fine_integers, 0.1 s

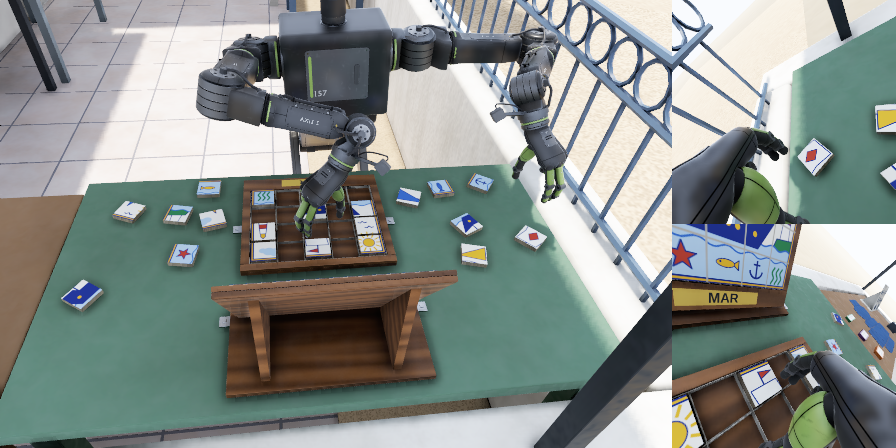R 472 -117 51, 1 1 -100, 52 -86 0, 79, tips 15 0 124, 23 94 125, 7 94 125, -10 40 66, -22 39 59. L 445 376 104, 0 1 -100, -91 -42 0, 79, tips 15 1 125, 24 -94 126, 6 -94 125, -10 -40 66, -22 -39 59. Base. Camera 1236 -197 793, -71 10 -70, 11 99 3
47239,-11740,5119,-30219,-8405,-128,7935,1457,-46,12432,2343,9376,12537,651,9403,12532,-961,4008,6569,-2154,3939,5925,44521,37595,10380,-26373,16902,82,7943,1528,76,12461,2380,-9357,12569,646,-9375,12534,-1010,-4013,6591,-2160,-3937,5947,0,0,0

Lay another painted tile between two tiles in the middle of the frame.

45520,-16771,5148,-28853,-12232,11,7944,1461,-49,12432,2338,9422,12527,646,9421,12532,-961,4011,6583,-2140,3938,5929,46257,37841,10472,-27032,15958,23,7920,1536,66,12464,2377,-9378,12566,642,-9395,12535,-1011,-4013,6599,-2117,-3947,5897,0,2,2
